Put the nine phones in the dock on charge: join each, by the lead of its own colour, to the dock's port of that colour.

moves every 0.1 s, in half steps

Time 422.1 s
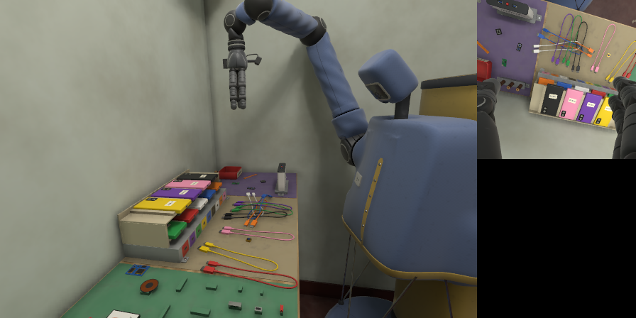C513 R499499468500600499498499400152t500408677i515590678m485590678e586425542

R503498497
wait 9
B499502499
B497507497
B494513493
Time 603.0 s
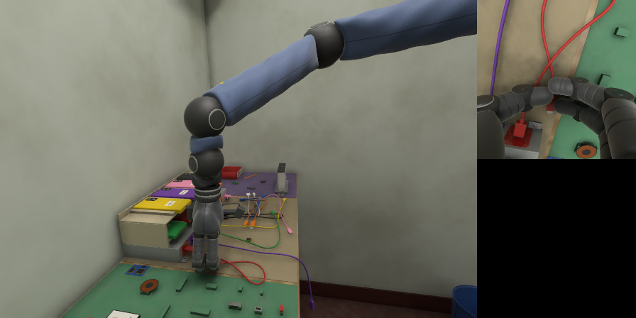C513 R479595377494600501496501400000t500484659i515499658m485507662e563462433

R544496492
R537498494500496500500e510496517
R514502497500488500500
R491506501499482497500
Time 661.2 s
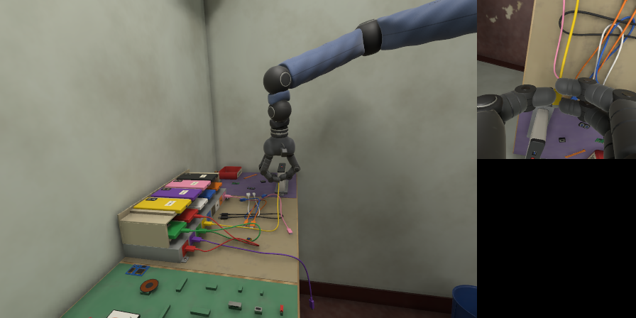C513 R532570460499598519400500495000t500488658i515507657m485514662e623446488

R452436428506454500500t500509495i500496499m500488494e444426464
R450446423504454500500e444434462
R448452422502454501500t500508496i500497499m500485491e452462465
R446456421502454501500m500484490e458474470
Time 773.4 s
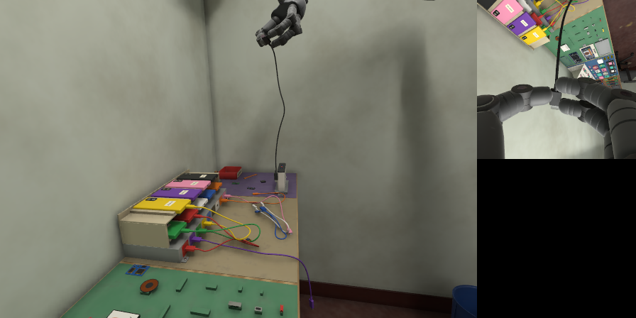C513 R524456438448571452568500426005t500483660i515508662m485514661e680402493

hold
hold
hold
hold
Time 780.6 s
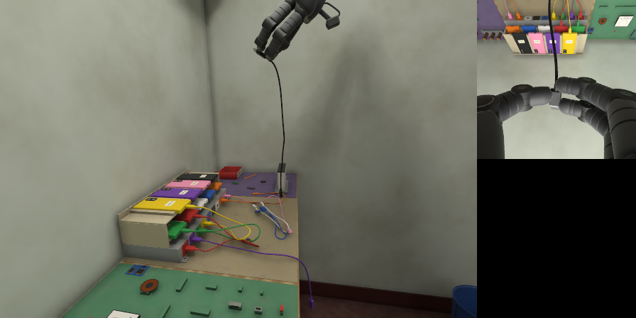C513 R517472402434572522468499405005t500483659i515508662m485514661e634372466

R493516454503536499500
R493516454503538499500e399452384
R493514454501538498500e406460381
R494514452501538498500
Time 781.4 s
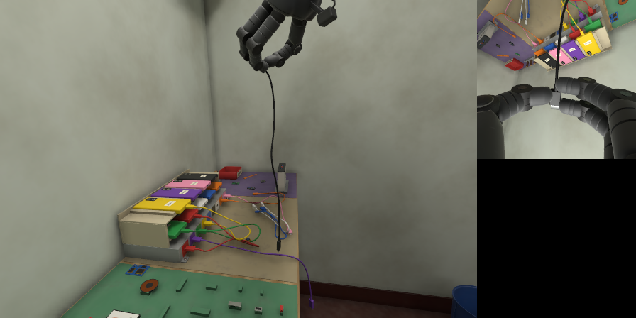C513 R513481382458572555421500439005t500483659i515508662m485514661e593359415

R492512456501532498500e462484387
R496508468500524500500e476486412
R498506480500516500500e483494441
R500502489500510500500t500508496i500493496m500493497e491500470
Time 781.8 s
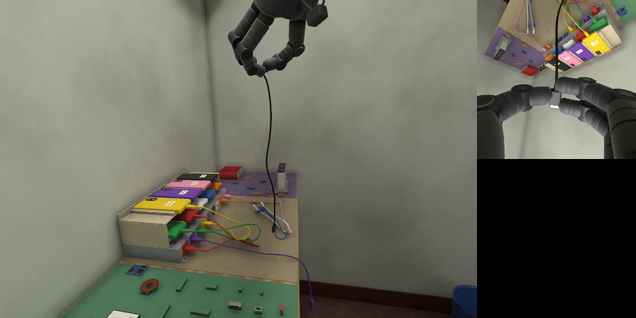C513 R512483376468572562411500454005t500483659i515508662m485514661e587355395

Re496504494
hold
hold
hold
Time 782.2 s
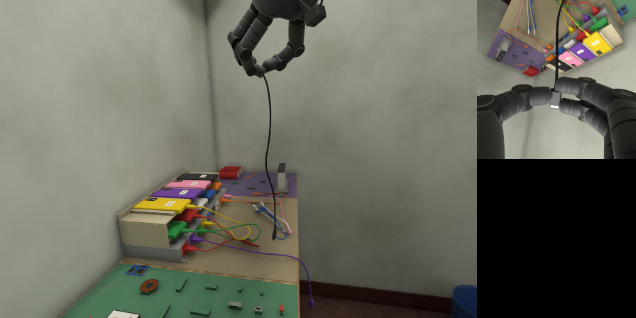C513 R512483376468572562411500454005t500483660i515508662m485514661e587355393

hold
hold
hold
hold
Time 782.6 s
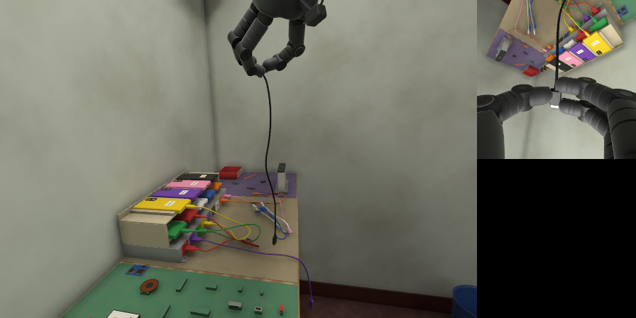C513 R512483376468572562411500454005t500483660i515508662m485514661e587355393

hold
hold
hold
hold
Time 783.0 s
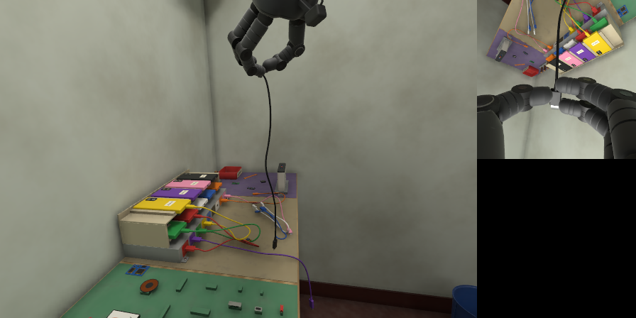C513 R512483376468572562411500454005t500483660i515508662m485514661e587355393

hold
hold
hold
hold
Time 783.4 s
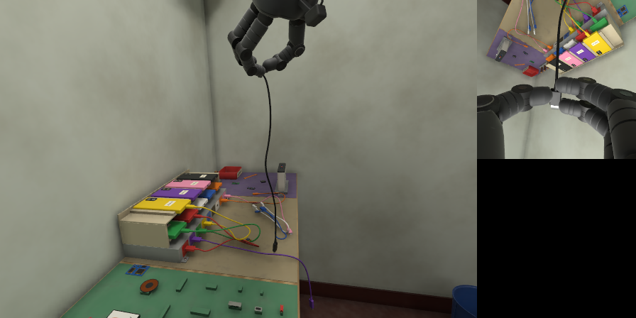C513 R512483376468572562411500454005t500483660i515508662m485514661e587355393

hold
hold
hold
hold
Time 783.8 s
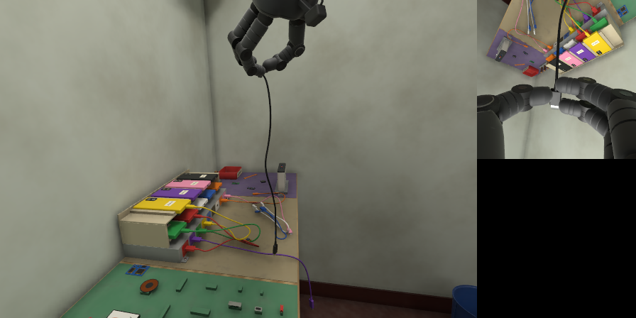C513 R512483376468572562411500454005t500483660i515508662m485514661e587355393

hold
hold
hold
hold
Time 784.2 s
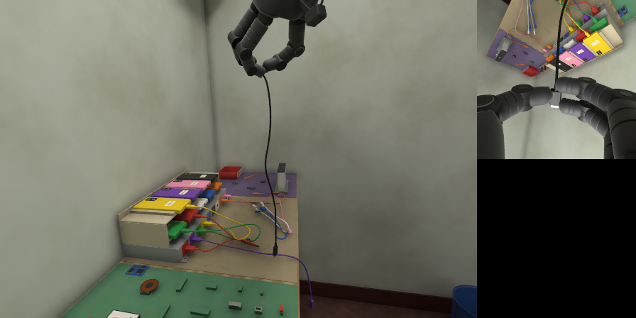C513 R512483376468572562411500454005t500483660i515508662m485514661e587355393

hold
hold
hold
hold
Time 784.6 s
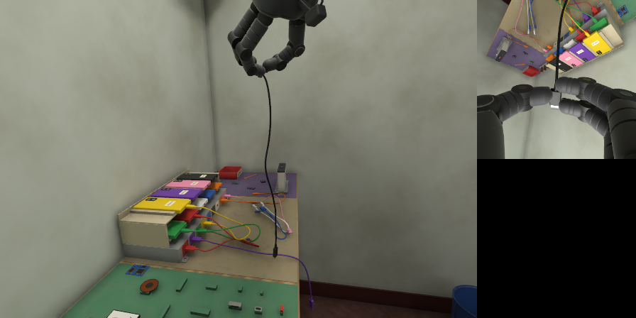C513 R512483376468572562411500454005t500483660i515508662m485514661e587355393

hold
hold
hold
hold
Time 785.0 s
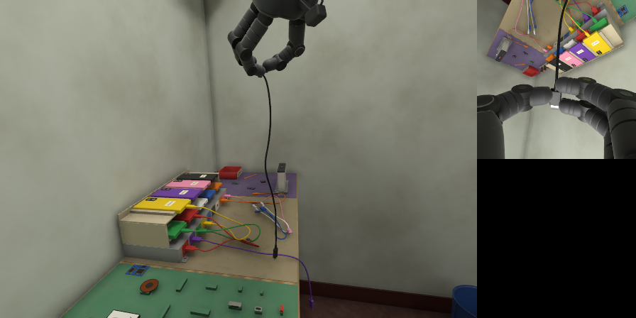C513 R512483376468572562411500454005t500483660i515508662m485514661e587355393

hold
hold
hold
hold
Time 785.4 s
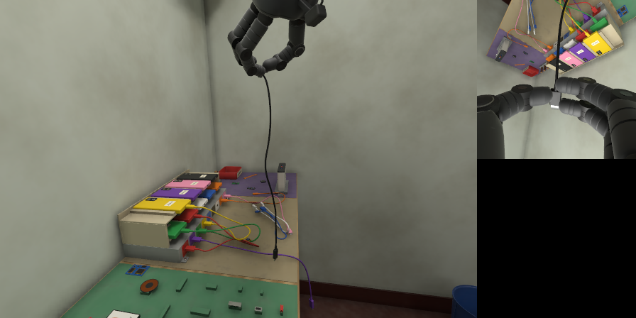C513 R512483376468572562411500454005t500483660i515508662m485514661e587355393

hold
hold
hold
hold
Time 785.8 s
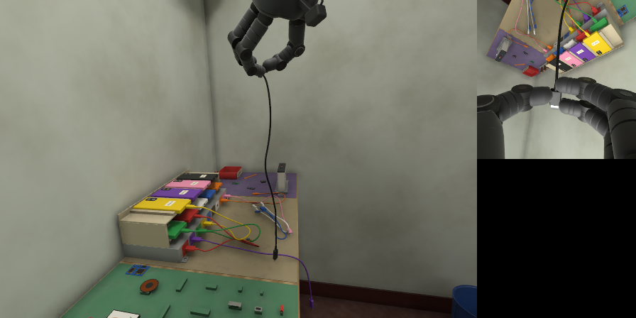C513 R512483376468572562411500454005t500483660i515508662m485514661e587355393

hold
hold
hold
R504514517495478496500e524490542
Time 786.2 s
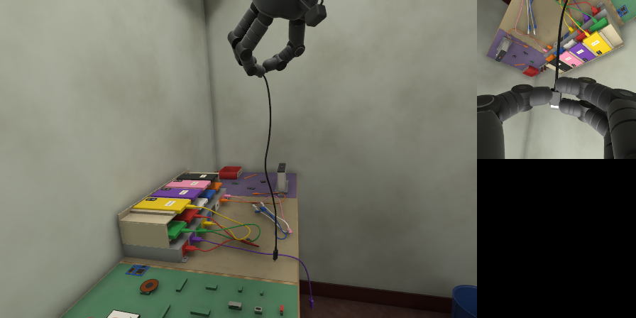C513 R512483376467572561412501452005t500483660i515508662m485514661e587355393

R506530537490458494500e544492598
R512534550488454493500t500509495i500492495m500492496e549510633
R515536554490454492500i500491495m500491496
R513538553490454492500t500510494i500491494m500490495
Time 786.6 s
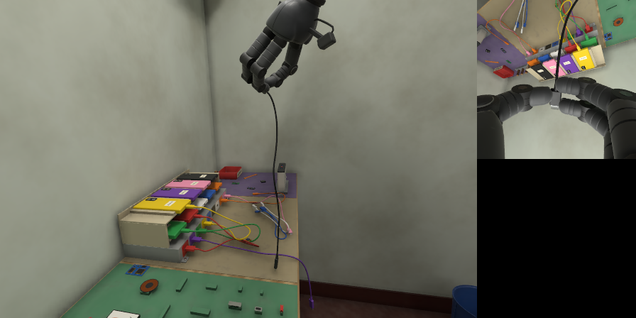C513 R513492387454578542434501425005t500483660i515508662m485514661e597356417

R514538549490456492500
R519540553492458492500e573554647
R523542555495458491500
R524542557495458491500
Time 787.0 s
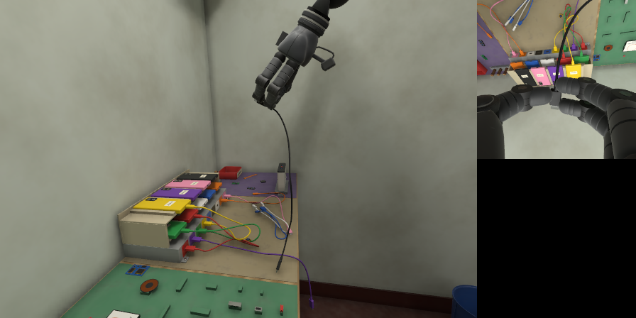C513 R517501400449583523461501408005t500483660i515508662m485514661e612366447

R523550564495460491500e589582636
R523558570495458491500e592586623
R518570570496460490500e580590605
R510582571498464488500e557588582
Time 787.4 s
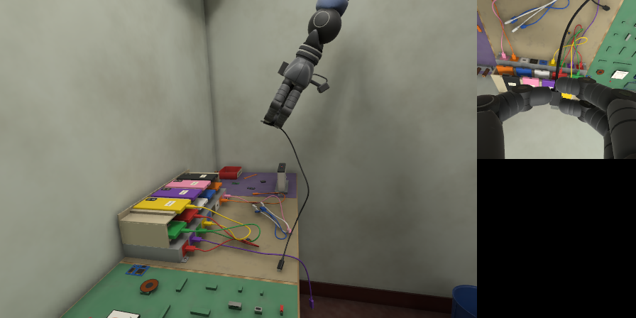C513 R522516416451587505490500400005t500483660i515508662m485514661e630383472

R500592567498472488500e531584561
R493594560500480489500e508574542
R488598556500486489500e487566525
R480600552500490489500e470564514
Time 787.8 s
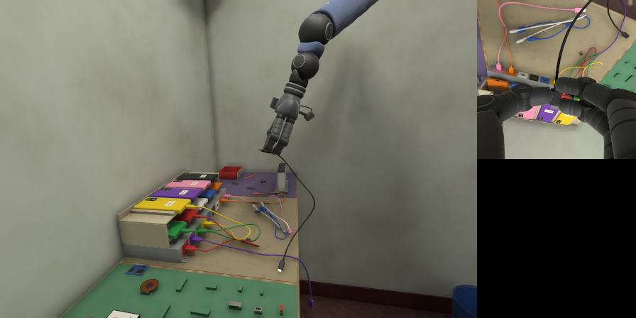C513 R520539430459591498505500400005t500483660i515508662m485514661e632399481

R470600546500498489500e452564502
R461600538501504487500e431562489
R451598529504510486500e415562476
R443596522503516488500e406566465
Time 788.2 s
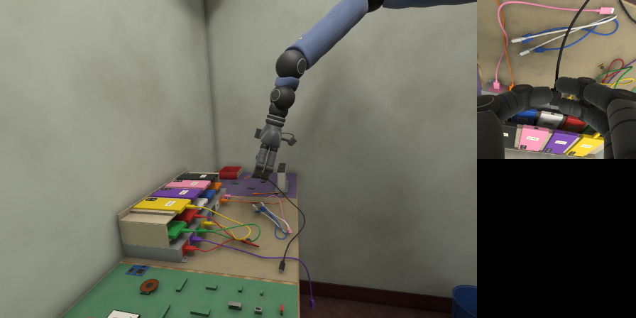C513 R510562439469595499501500400005t500483660i515508662m485514661e617412479

R441594517503518488500
R439586516505518487500
R439578511507516488500e417592459
R440568508509516489500e435610469
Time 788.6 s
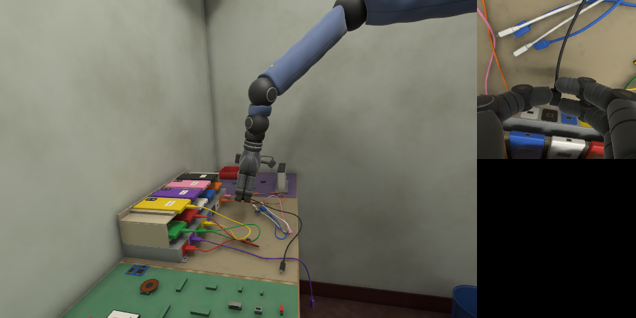C513 R497582443480598505488503401005t500483660i515508662m485514661e598428470

R443560507509516489500e442618467
R445554503511514489500e440610456
R449536503510510491500e444576453
R456514501
